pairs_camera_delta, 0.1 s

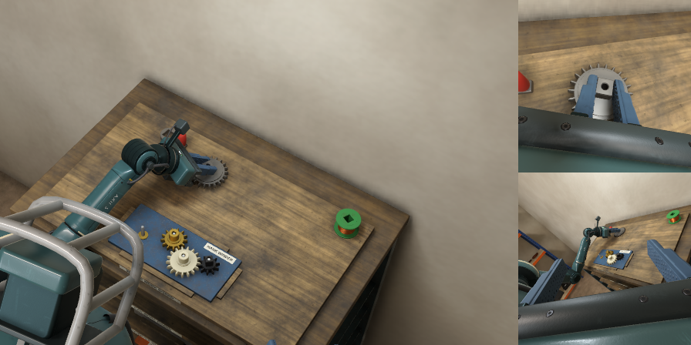R 73 286 1368, -25 -65 72, 88 16 45, 110. L -118 -16 1964, 63 9 77, 52 68 -51, 22. Base. Camera 1589, 6 -62 -78

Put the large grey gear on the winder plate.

R: position x=+0 y=+0 z=-1 | L: position x=-5 y=-12 z=-29 rotation rx=+0.4 ry=+0.5 rz=+0.2 grip=-22 | base forward=+0 left=+0 turn_left=+0.0
